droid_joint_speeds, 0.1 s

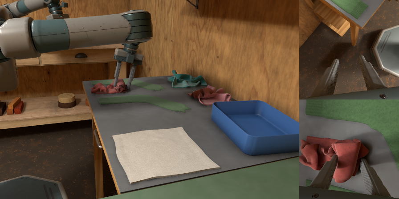R joints 98 21 -102 92 -70 83 -10, 573 -49 826, -22 5 -97, 95 -22 -23, 55. L joints 112 81 -88 134 110 -84 1, 422 335 970, 19 -29 -94, -82 -57 0, 48. Torso joints 567. Base. Camera 76 -1135 1203, 48 80 -35, 86 -51 3

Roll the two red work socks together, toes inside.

[0.08, 0.01, -0.04, 0.21, -0.22, -0.09, 0.21, 0.61, 0.00, 0.00, 0.00, -0.01, 0.00, 0.00, 0.00, 0.62, -0.001, 0.000, 0.000, 0.00]
